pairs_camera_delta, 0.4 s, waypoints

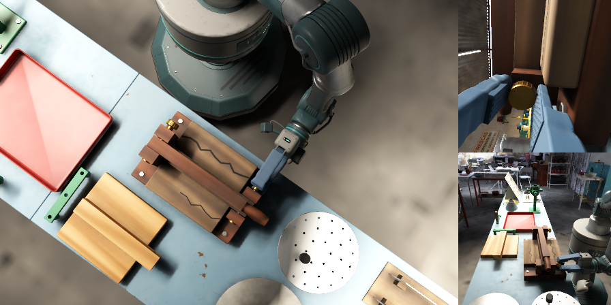R 74 85 1247, -57 82 -8, 17 21 96, 29. Base. Camera 1314, 0 -9 -100

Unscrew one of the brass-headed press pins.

position x=+1 y=+0 z=+6 rotation rx=+3.5 ry=-5.2 rz=+1.1 grip=+15 | base forward=+0 left=+0 turn_left=+0.0
